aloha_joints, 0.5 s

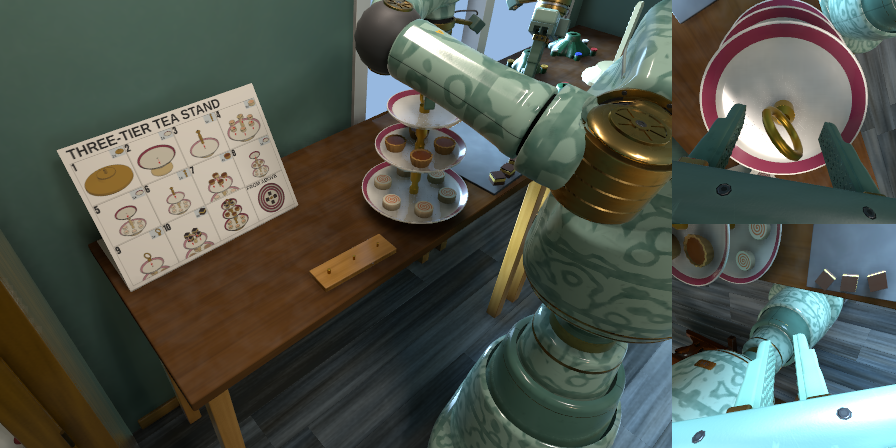R joints 104 84 -93 127 144 -96 62, 328 -287 294, -8 42 -91, 15 -89 -42, 18. L joints 106 1 -95 80 135 -106 -26, 447 -56 292, -1 0 -100, -67 74 1, 68. Torso joints 375. Base. Camera 4 751 752, 48 -57 -67, -76 -65 0
[1.844, 0.023, -1.658, 1.403, 2.353, -1.848, -0.457, 0.62, 1.810, 1.467, -1.627, 2.220, 2.513, -1.676, 1.075, 0.17, 0.375, 0.000, 0.000, 0.000]

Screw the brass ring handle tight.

[1.971, 0.002, -1.823, 1.401, 2.430, -1.663, 0.293, 0.28, 1.811, 1.467, -1.627, 2.220, 2.513, -1.676, 1.075, 0.17, 0.375, 0.000, 0.000, 0.000]
